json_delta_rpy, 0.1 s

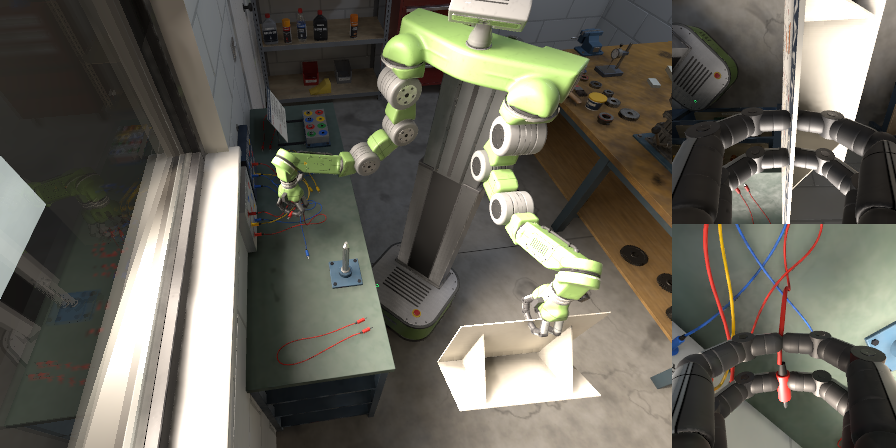R 434 -386 158, 2 6 -100, -26 96 5, 0, tips 19 -7 130, 18 5 131, -18 9 129, -18 -11 129. L 366 493 285, 0 1 -100, 70 72 1, 0, tips 18 13 129, 18 -2 129, -18 -2 129, -18 13 130. Base. Camera 1043 353 1250, -48 -41 -78, -65 76 -1

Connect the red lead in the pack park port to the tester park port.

{"right": {"position": {"x": -12.6, "y": -23.0, "z": 3.0}, "rotation": {"roll": -0.2, "pitch": -0.2, "yaw": -4.0}}}
